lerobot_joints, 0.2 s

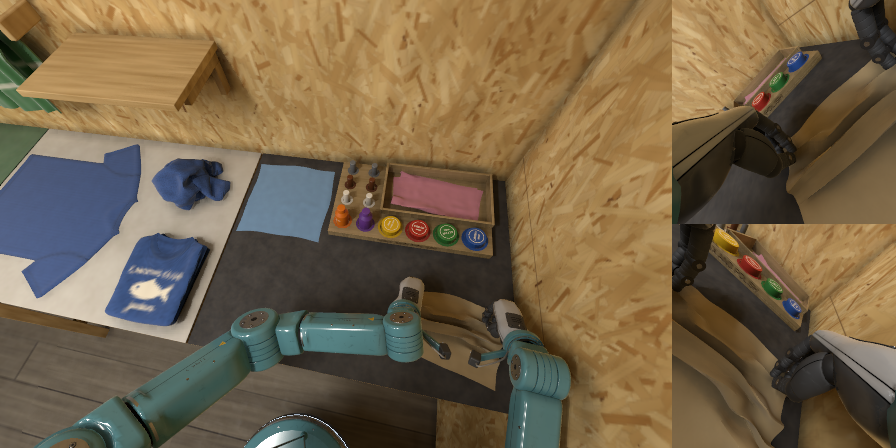R joints 64 15 -33 67 33 -67 2, 704 -154 20, 6 0 -100, 93 37 6, 0, tips 16 43 122, 25 51 125, 4 50 124. L joints 68 0 -58 74 7 -95 71, 631 25 20, 5 3 -100, -93 -35 -6, 0, tips 17 -44 122, 24 -54 125, 5 -52 123. Torso joints 214. Base. Camera 401 13 781, 34 33 -88, 61 -79 -6
{"right_j1.pos": 64.3, "right_j2.pos": 14.6, "right_j3.pos": -33.0, "right_j4.pos": 66.7, "right_j5.pos": 33.5, "right_j6.pos": -66.8, "right_j7.pos": 1.7, "right_grip.pos": 0, "right_thumb_x.pos": 16.5, "right_thumb_y.pos": 42.6, "right_thumb_z.pos": 122.5, "right_index_x.pos": 25.2, "right_index_y.pos": 51.1, "right_index_z.pos": 124.6, "right_middle_x.pos": 4.2, "right_middle_y.pos": 50.2, "right_middle_z.pos": 123.7, "left_j1.pos": 67.8, "left_j2.pos": 0.0, "left_j3.pos": -57.7, "left_j4.pos": 73.9, "left_j5.pos": 6.9, "left_j6.pos": -94.6, "left_j7.pos": 70.8, "left_grip.pos": 0, "left_thumb_x.pos": 16.7, "left_thumb_y.pos": -43.6, "left_thumb_z.pos": 122.2, "left_index_x.pos": 23.9, "left_index_y.pos": -53.7, "left_index_z.pos": 124.7, "left_middle_x.pos": 4.8, "left_middle_y.pos": -52.1, "left_middle_z.pos": 122.8, "t1.pos": 214.3, "forward.pos": 0.0, "left.pos": 0.0, "turn_left.pos": 0.0}

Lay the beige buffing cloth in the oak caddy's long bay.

{"right_j1.pos": 64.7, "right_j2.pos": 14.9, "right_j3.pos": -32.4, "right_j4.pos": 68.2, "right_j5.pos": 33.4, "right_j6.pos": -67.7, "right_j7.pos": 2.7, "right_grip.pos": 0, "right_thumb_x.pos": 18.4, "right_thumb_y.pos": 63.1, "right_thumb_z.pos": 113.1, "right_index_x.pos": 19.7, "right_index_y.pos": 37.1, "right_index_z.pos": 117.4, "right_middle_x.pos": 4.3, "right_middle_y.pos": 45.3, "right_middle_z.pos": 121.2, "left_j1.pos": 68.4, "left_j2.pos": 0.5, "left_j3.pos": -57.5, "left_j4.pos": 75.9, "left_j5.pos": 6.7, "left_j6.pos": -95.8, "left_j7.pos": 70.4, "left_grip.pos": 0, "left_thumb_x.pos": 18.3, "left_thumb_y.pos": -64.0, "left_thumb_z.pos": 112.3, "left_index_x.pos": 20.3, "left_index_y.pos": -39.1, "left_index_z.pos": 118.3, "left_middle_x.pos": 4.9, "left_middle_y.pos": -48.2, "left_middle_z.pos": 120.8, "t1.pos": 214.5, "forward.pos": 0.0, "left.pos": 0.0, "turn_left.pos": 0.0}
